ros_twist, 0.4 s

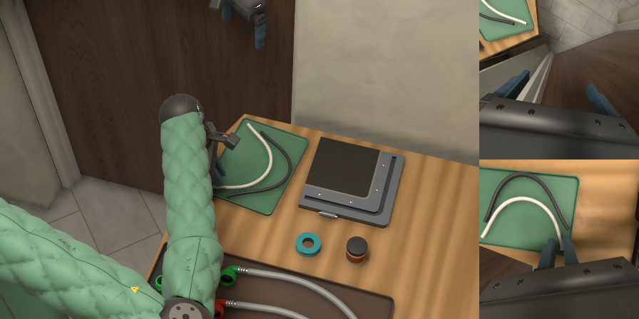R 626 -381 49, 22 -22 -95, -70 -72 0, 16. L 872 -162 175, 0 0 -100, 0 100 0, 110. Camera 81 -1197 1411, 36 48 -80, 78 -62 -3

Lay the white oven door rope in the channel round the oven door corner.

right_twist: {linear: {x: -0.004, y: 0.004, z: -0.061}, angular: {x: -0.05, y: -0.06, z: 0.00}}
right_gripper: {position: 0.016}
left_twist: {linear: {x: 0.000, y: 0.000, z: 0.000}, angular: {x: 0.00, y: 0.00, z: 0.00}}
left_gripper: {position: 0.110}
